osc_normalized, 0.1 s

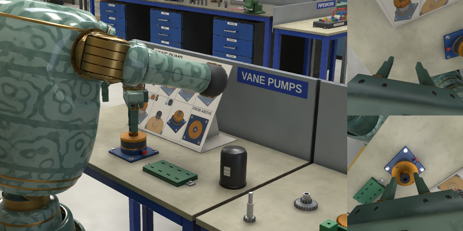R 372 -3 93, -1 3 -100, 49 87 2, 46. L 428 221 131, 0 0 -100, -55 -84 0, 60. Base. Camera -616 -1279 659, 64 70 -31, 74 -67 0

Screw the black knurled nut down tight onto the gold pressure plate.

[0.000, 0.000, 0.000, 0.000, 0.000, 0.000, 0.17, 0.000, 0.000, 0.000, 0.000, 0.000, 0.000, -0.09, 0.000, 0.000, 0.000]
